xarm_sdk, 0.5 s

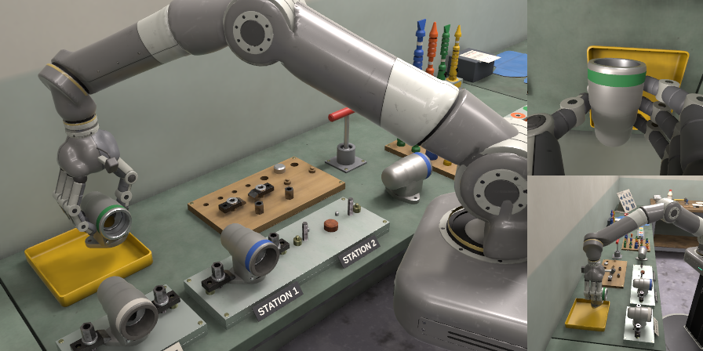R 772 67 950, -1 -1 -100, 39 92 -1, 58, tips 0 -42 175, 30 41 178, 0 39 178, -30 36 178. Camera 28 748 1567, 42 -76 -50, -89 -46 -5
arm.set_servo_cartesian([772.2, 67.1, 950.0, -179.2, -0.5, 157.0])
arm.set_gripper_position(323)
arm.move_thumb(0.0, -41.8, 175.4)
arm.move_index(30.3, 41.0, 178.0)
arm.move_middle(0.0, 39.4, 177.8)
arm.move_ring(-30.3, 36.1, 177.8)

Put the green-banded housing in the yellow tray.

arm.set_servo_cartesian([779.9, 71.2, 925.6, -179.6, 0.1, 157.0])
arm.set_gripper_position(241)
arm.move_thumb(0.0, -15.1, 168.4)
arm.move_index(30.3, 27.3, 175.7)
arm.move_middle(0.0, 23.7, 174.8)
arm.move_ring(-30.3, 22.4, 174.8)
